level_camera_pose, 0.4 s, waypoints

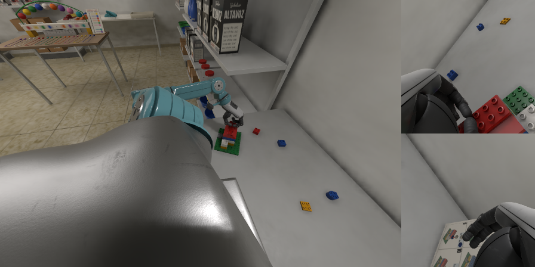R 449 346 -289, 0 100 0, 88 0 48, 51, tips 15 14 124, 21 80 125, 4 79 125. L 160 484 473, 1 100 -6, -96 2 28, 0, tips 18 -37 106, 19 -54 107, 7 -44 74. Base. Head 78 49. Camera 583, 0 75 66, 100 0 0
R612586178500600500588500548051t500500500i500500500m500500500 L540621368501600494404502528000t500500500i500500500m500500500 B500500500 E500500

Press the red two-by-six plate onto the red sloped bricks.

Rt500499500 L540622369499600499404499529000t500499501i500499501m499500501
